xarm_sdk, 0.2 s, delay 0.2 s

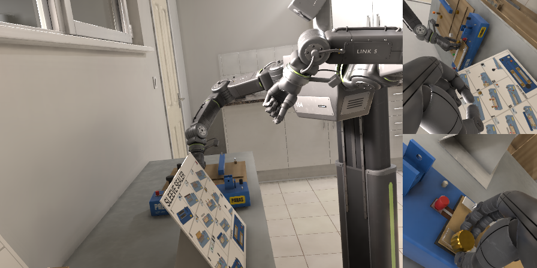R 457 -266 85, 0 -2 -100, 52 86 -1, 22, tips 9 22 104, 20 57 105, 5 56 105, -8 35 47, -18 35 43. L 471 269 368, 57 -2 -82, 34 92 21, 0, tips 15 -31 91, 16 -48 92, 6 -37 62, -8 -34 56, -18 -33 50. Base. Camera 1009 1031 535, -40 -90 -18, -90 42 -13
right.set_servo_cartesian([457.2, -265.8, 85.1, -179.2, 0.4, 148.9])
right.set_gripper_position(237)
right.move_thumb(9.4, 21.7, 104.0)
right.move_index(20.2, 57.4, 104.7)
right.move_middle(4.9, 56.2, 104.7)
right.move_ring(-8.2, 34.7, 46.9)
right.move_little(-18.3, 34.7, 42.8)
left.set_servo_cartesian([471.0, 268.8, 367.6, 165.7, 32.1, 152.1])
left.set_gripper_position(0)
left.move_thumb(14.8, -31.0, 90.7)
left.move_index(16.0, -47.6, 92.0)
left.move_middle(5.6, -36.8, 62.4)
left.move_ring(-8.5, -34.0, 55.5)
left.move_little(-18.3, -33.2, 50.2)
base.move(0.0, 0.0, 0.0)

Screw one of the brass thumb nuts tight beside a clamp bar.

right.set_servo_cartesian([457.0, -262.9, 85.7, -179.8, -0.1, 201.6])
right.set_gripper_position(166)
right.move_thumb(12.5, 25.6, 105.0)
right.move_index(20.2, 53.6, 105.4)
right.move_middle(4.9, 52.5, 105.7)
right.move_ring(-8.2, 33.7, 55.1)
right.move_little(-18.3, 32.7, 49.8)
left.set_servo_cartesian([471.0, 268.8, 367.5, 165.6, 32.2, 152.1])
left.move_thumb(14.8, -31.1, 90.7)
left.move_index(16.0, -47.7, 92.1)
left.move_middle(5.5, -36.8, 62.5)
left.move_ring(-8.5, -34.0, 55.6)
left.move_little(-18.2, -33.2, 50.2)
